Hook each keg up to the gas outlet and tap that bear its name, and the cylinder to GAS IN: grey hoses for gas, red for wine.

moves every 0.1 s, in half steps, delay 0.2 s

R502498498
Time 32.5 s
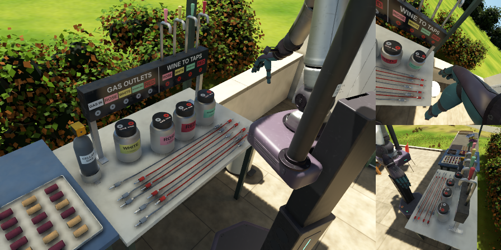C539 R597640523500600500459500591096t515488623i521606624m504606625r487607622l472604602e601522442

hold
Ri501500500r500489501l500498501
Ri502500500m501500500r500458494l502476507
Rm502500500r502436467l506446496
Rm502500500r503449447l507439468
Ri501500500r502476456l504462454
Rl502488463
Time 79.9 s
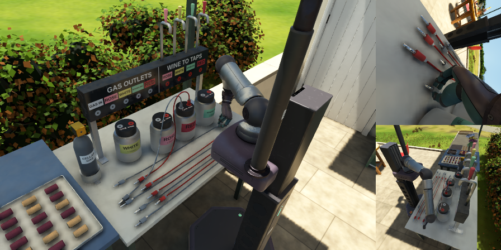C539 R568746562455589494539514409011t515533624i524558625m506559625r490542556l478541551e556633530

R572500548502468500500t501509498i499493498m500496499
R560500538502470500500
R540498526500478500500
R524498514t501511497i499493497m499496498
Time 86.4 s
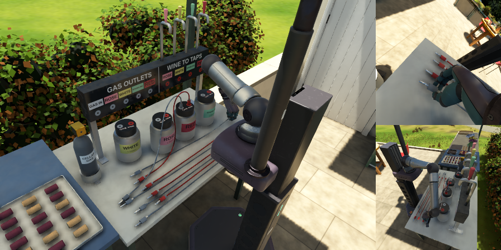C539 R583737572492599509565512425010t514533624i524559626m506556625r490541557l479541552e537629523

R510428504480532530500
R506440500482532532500
R504448498482532532500r499502499
R500452494484534534500
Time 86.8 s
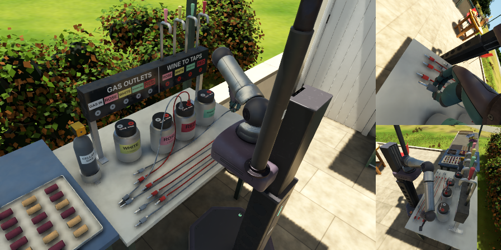C539 R584723573477597501548512413010t514533624i525559625m507556625r490542556l478542551e549621526

R496456492486534534500
R492458488488532536500
R488458486490532536500
R482456484490532536500
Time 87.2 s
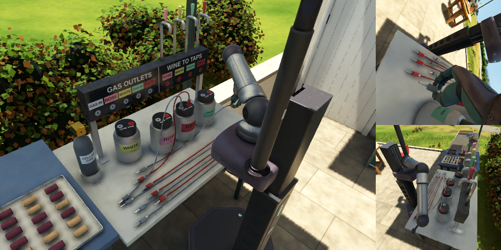C539 R583715572459591499528511405010t514533624i525559625m507556625r490543556l478542551e561619529

R478456480492532538500
R474456478494532538500
R472454476496530540500
R466452476496530540500
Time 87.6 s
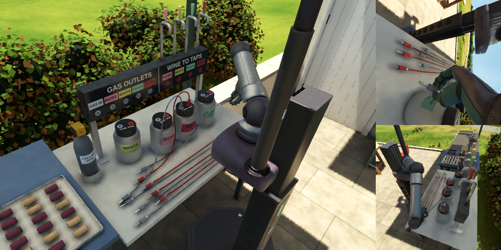C539 R579707570440580504506510401010t514533624i525559625m507556625r489543556l478542551e571614529

R462452476498530540500
R456450474500528540500
R452448474502528540500
R446444476504526542500e538450476
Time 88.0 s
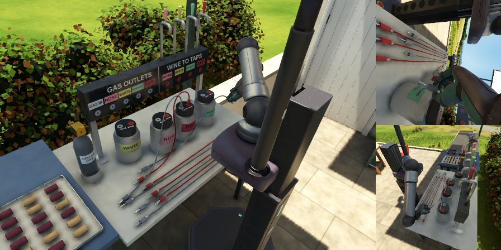C539 R573700567427567514489508401010t514533624i525558625m507556625r489543556l478542551e576609527

R440442478506526542500e538448474
R432440482506522544500
R422440486508516544500e532464478
R412442496508510546500e534480486
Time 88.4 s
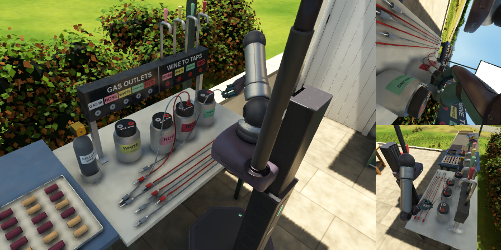C539 R562689564415545529471505405010t514533624i525558625m507556625r489543556l478542551e582598523

R402454510510504546500
R400472522510500544500
R408500534508500536500
R426516536506500526500
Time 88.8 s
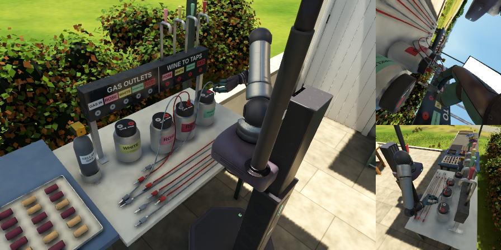C539 R548681565409524534466502406010t514533624i525558625m507556625r489543556l478542551e586596521

R454518526
hold
hold
hold
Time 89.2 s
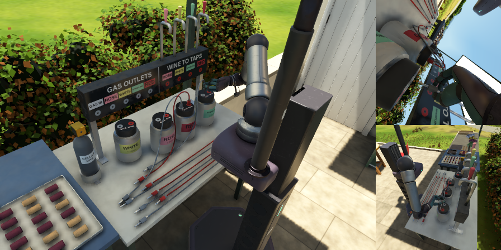C539 R537682570406510534466500406010t514533624i525558625m507556625r489543556l478542551e585604525

hold
hold
R500502498494500502500
R500504498488500504500e516516504
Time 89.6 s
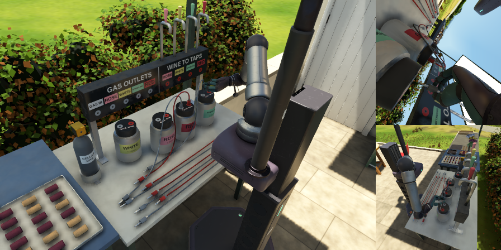C539 R536683570406509534466501406010t514533624i525558625m507556625r489543556l478542551e585605526

R500508500484500504500
R502508500484500504500e526524506
R500512498488500504500
R502514498
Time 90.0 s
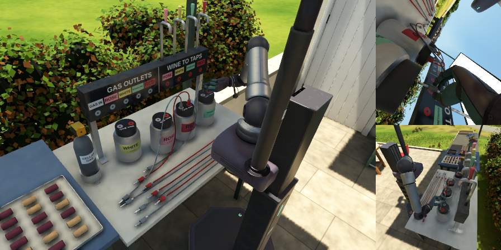C539 R536684571406510533466494406010t514533624i525558625m507556625r489543556l478542551e586607526

R500516496
R500516496
hold
hold
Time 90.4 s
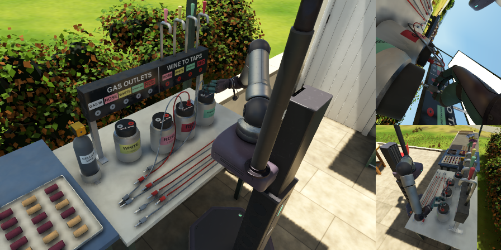C539 R536686571406510533466490407010t514533624i525558625m507556625r489543556l478542551e589610527

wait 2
R500500498
R500504498
R502508498
R502514496
